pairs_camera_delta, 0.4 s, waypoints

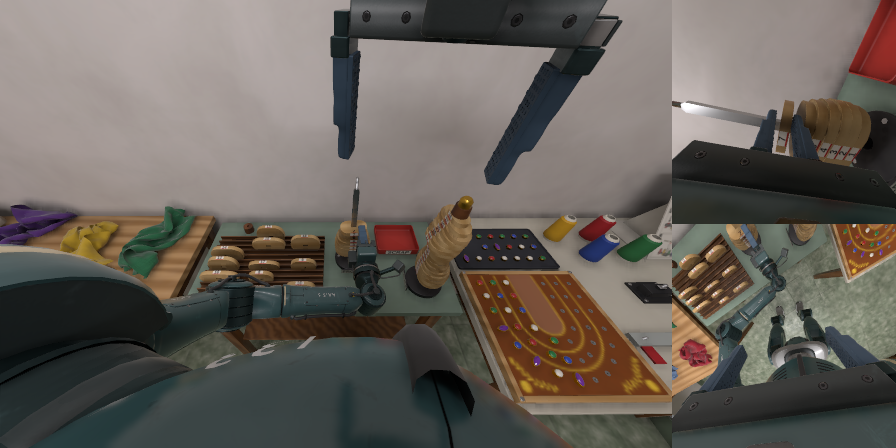R 67 -59 184, 0 69 72, 95 23 -22, 110. L 77 27 672, -1 -72 69, 1 69 72, 22. Base. Head 18 46. Camera 1432, 0 -69 -72

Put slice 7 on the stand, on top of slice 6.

R: position x=+0 y=+0 z=+0 | L: position x=-5 y=+23 z=-20 rotation rx=-3.0 ry=-0.1 rz=+0.0 grip=-1 | base forward=+0 left=+0 turn_left=+0.0
